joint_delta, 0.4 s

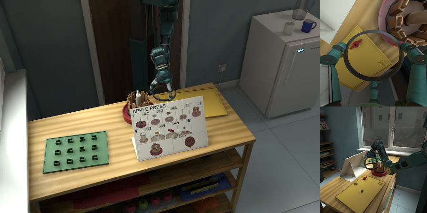R joints 71 43 102 25 -110 158, 281 -451 170, 0 1 -100, -84 55 1, 139, tips 0 -79 154, 67 39 153, -67 39 153. Torso joints 598. Base. Camera 965 -1781 1344, -36 67 -65, 88 47 -1

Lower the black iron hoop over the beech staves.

R579605413498486504485t500517503i476484504m524486504 B500500500
